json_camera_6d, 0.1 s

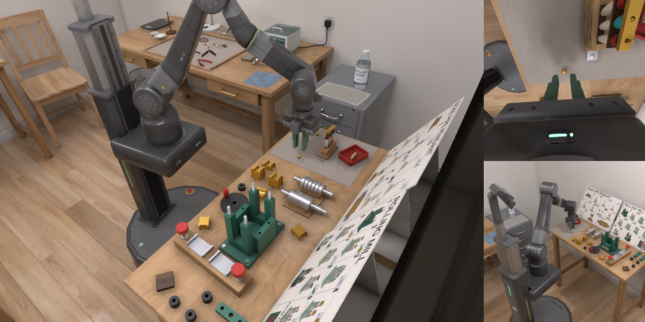R 199 -54 1127, 7 77 64, 78 36 -51, 22. Base. Camera 753, -7 -76 -64
{"arm": {"position": [0.199, -0.054, 1.127], "rotation": [0.622, -0.534, 0.572, 0.780, 0.359, -0.513], "gripper": 0.022}, "base": [0.000, 0.000, 0.000]}

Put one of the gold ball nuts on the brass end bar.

{"arm": {"position": [0.198, -0.043, 1.136], "rotation": [0.622, -0.534, 0.573, 0.780, 0.358, -0.514], "gripper": 0.022}, "base": [0.000, 0.000, 0.000]}
